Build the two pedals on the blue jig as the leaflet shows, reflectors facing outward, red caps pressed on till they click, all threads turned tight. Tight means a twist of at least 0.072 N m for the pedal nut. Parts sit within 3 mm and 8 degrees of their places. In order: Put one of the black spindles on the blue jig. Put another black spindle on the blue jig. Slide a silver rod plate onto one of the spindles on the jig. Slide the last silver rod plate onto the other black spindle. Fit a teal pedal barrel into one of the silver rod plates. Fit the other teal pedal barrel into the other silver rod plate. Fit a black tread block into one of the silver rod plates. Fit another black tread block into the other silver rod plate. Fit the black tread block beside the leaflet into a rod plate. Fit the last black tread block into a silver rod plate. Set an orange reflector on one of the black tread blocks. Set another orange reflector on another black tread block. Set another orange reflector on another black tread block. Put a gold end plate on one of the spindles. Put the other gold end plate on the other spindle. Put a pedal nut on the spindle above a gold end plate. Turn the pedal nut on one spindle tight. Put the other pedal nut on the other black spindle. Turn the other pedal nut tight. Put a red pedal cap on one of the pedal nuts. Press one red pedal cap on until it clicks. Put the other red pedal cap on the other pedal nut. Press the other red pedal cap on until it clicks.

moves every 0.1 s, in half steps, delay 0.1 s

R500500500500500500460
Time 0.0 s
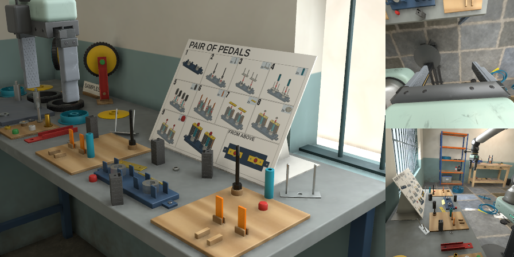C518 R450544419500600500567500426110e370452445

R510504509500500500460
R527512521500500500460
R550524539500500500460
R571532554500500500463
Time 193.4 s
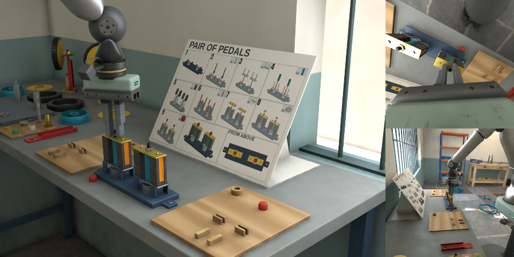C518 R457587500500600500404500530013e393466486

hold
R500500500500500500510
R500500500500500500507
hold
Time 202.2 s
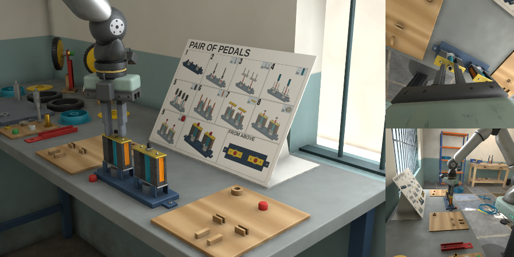C518 R457587501500600500600500494020e405467461

R500500500500388500500e519510462
R500500500500386500500
R501500498500386500500
R500500500500388500500
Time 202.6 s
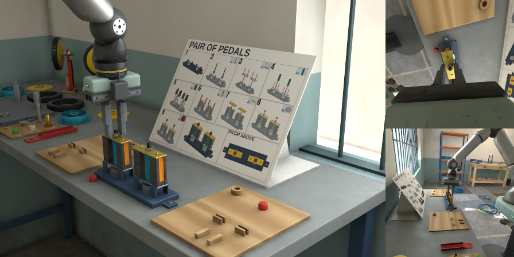C518 R457587501500600500569500573020e409469453

R500500500500388500500
R500500500500388500500
R500500500500392500500
R500500500500428500500
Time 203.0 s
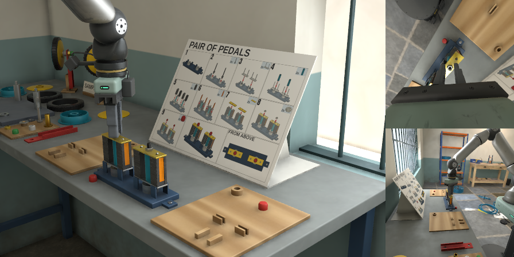C518 R457587501500600500490500599020e413473445

R500500500502472501500
hold
hold
R499500502500500500488
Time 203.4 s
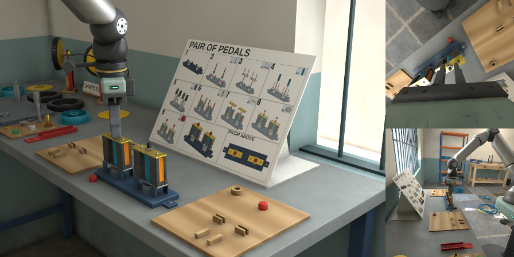C518 R457587501500600500478499597020e413474444

hold
R500500500
hold
R500500500500504500500
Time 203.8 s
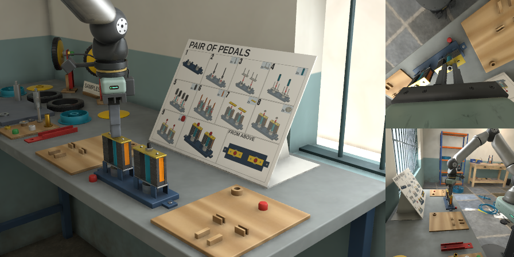C518 R457587501500600500477500597013e413474444

R500500500500540500494
R500502500500586500500e488486525
R500502500498608499500
R500502500498612499500
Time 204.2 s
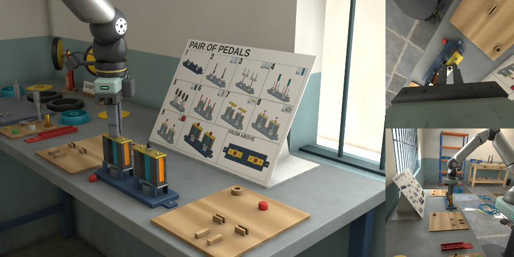C518 R457587501500600500532500595013e411471449

R500502500500612500500
R500502500500612500500
R500502500500612500500
R500502500500612500500
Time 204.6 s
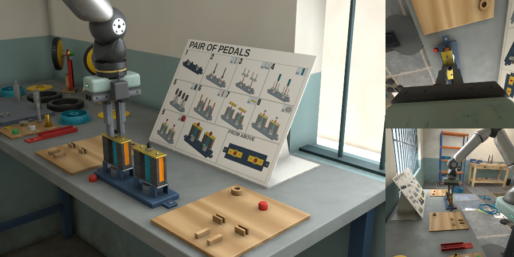C518 R457587501500600500593500537013e406468457

R500502500500612500500
R500502500499614502500
R498502499499612502500
R498502499500612500500
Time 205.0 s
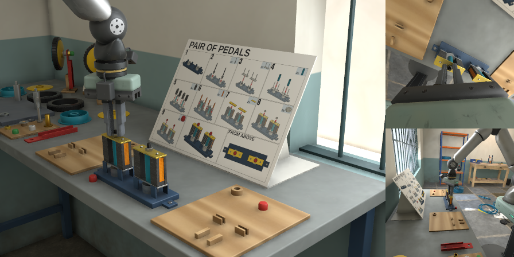C518 R458587501500600500588500453013e403466465

R498502499500612500500e490498524
R500502500500612500500
R500502500502612501500
R500502500500614500500
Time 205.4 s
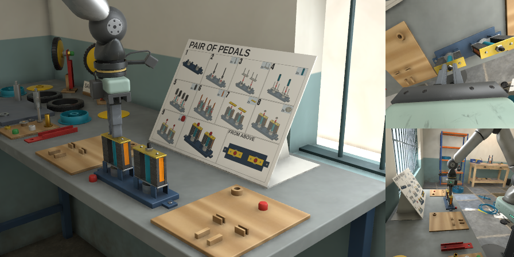C518 R457587501500600500521500402013e400465471

R500502500500612500500
R500502500500612500500
R500502500500612500500
R500502500500612500500
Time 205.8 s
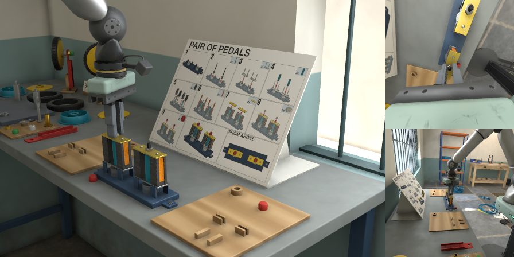C518 R457587501500600500438500421013e397465478

R500502500500612500500
R500502500500612500500
R500502500500612500500
R500502500500610500500
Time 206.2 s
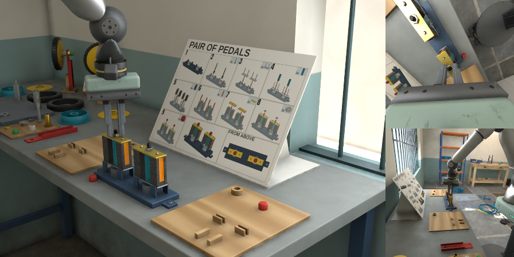C518 R458587501500600500400500497013e394466485

R500502500500574500500e495502515
R500502500500528500500
hold
hold
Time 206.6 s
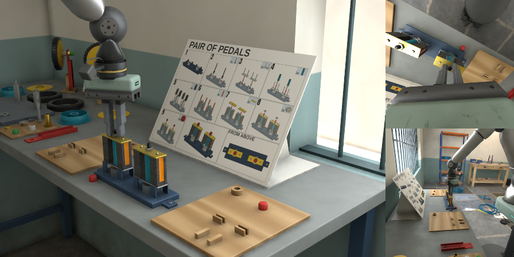C518 R458587501500600500405500530013e393466487

R499502502500498500510
R499502502500498500507
R500502500
hold
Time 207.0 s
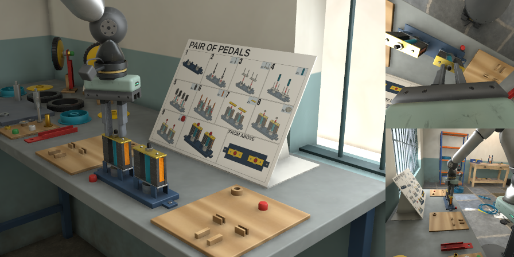C518 R457588501500600500404500529020e393466487

R500500500500494500500
R500500500500456500500
R500500500500412500500
R500500500500392500500
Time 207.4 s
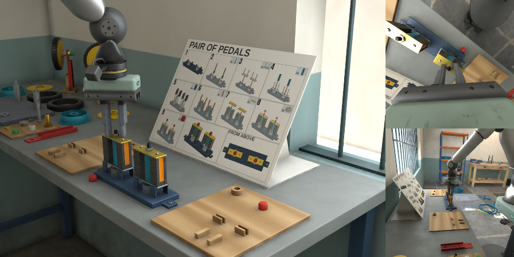C518 R457588501500600500400500495020e395466484

R500498500500388500500
R500498500500388500500
R500500500500388500500
R500500500500388500500
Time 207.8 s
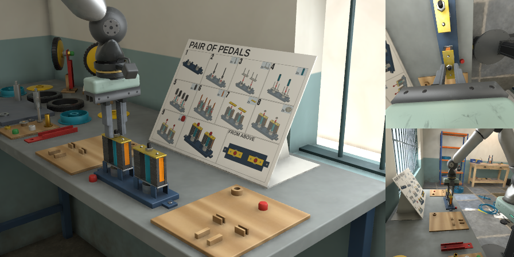C518 R457587501500600500439500421020e397465478

R500500500500386500500
R500500500500386500500
R500500500500388500500
R501500498500388500500e515504465
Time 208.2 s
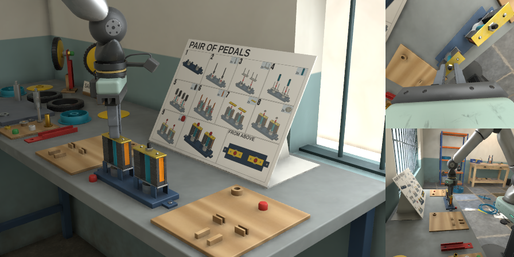C518 R457587501500600500522500402020e400465472

R500500500498388499500
R500500500498388499500
R500500500500388500500
R501500498500388500500
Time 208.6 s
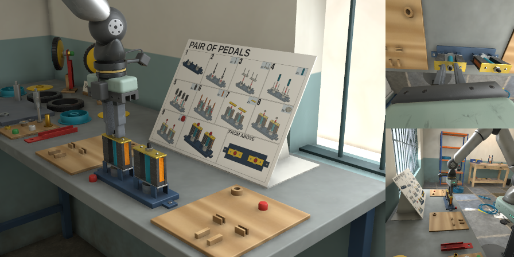C518 R457587501500600500589500454020e403466464

R500500500500388500500
R499500502500388500500
R500500500500388500500e519512462
R500498500500388500500
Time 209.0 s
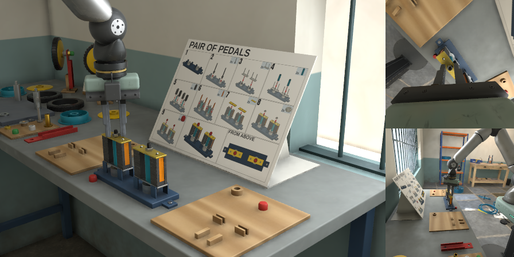C518 R457587501500600500592500538020e406468457

R501500498500386500500
R500500500498388499500
R500500500498388499500
R500500500500388500500
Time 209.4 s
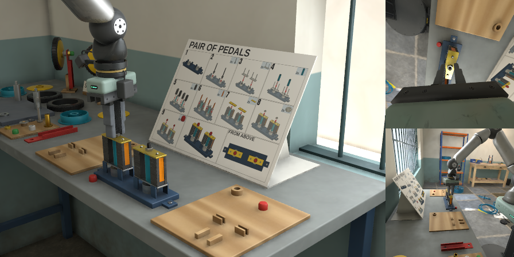C518 R457587501500600499530500595020e410471449

R500500500500392500500
R500500500500430500500
hold
hold
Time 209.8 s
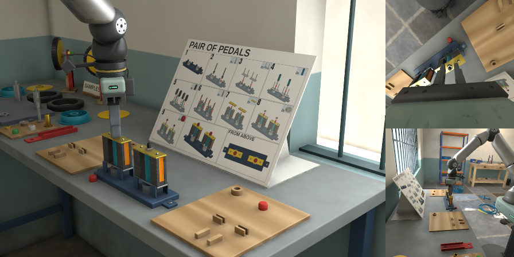C518 R457587501500600500478500597020e413474444

R500500500500500500500
hold
R500500500500500500488
hold
hold
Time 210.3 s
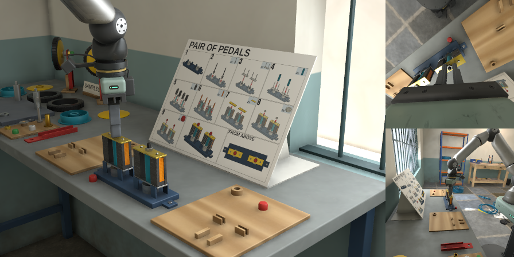C518 R457587501500600500477500597013e413474444

hold
R500500500500506500494e504504495
R500500500500544500500e497496510
R500500500500588500500
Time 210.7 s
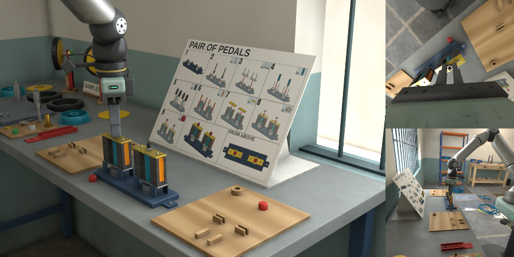C518 R458587501500600500492500600013e413473445

R499502502500608500500
R500502500500612500500
R500502500500614500500
R500502500500614500500
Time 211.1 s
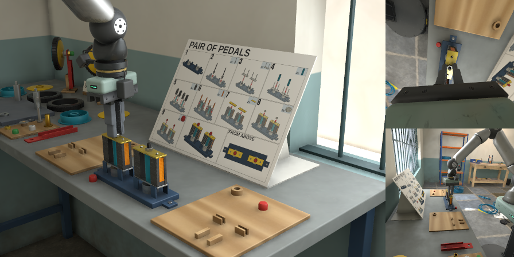C518 R457587501500600500570500571013e408469453

R500502500500612500500
R500502500500612500500
R500502500500612500500
R500502500500612500500
